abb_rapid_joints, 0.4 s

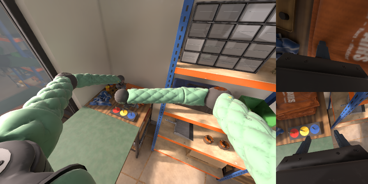R joints 79 3 -98 107 -131 98 107, 623 243 269, 50 -9 -86, -6 -100 7, 76. L joints 76 46 -103 65 -101 59 21, 941 519 84, 15 13 -98, -6 -99 -14, 0. Torso joints 865. Base. Head 19 39. Camera 148 35 834, 73 25 -64, 33 -95 0
T_ROB_R: MoveAbsJ [78.7,2.9,-97.7,106.7,-131.3,98.3,106.9], vmax, fine, tool0;
T_ROB_R: g_MoveTo 75.6;
T_ROB_L: MoveAbsJ [76.2,45.8,-103.2,64.6,-101.2,59.3,21.2], vmax, fine, tool0;
T_ROB_L: g_MoveTo 0.0;
Set_torso [864.5];
Set_base [0.0,0.0,0.0];
Set_head [19.0,39.0];

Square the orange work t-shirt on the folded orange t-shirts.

T_ROB_L: MoveAbsJ [76.2,45.9,-103.2,64.7,-101.2,59.3,21.1], vmax, fine, tool0;
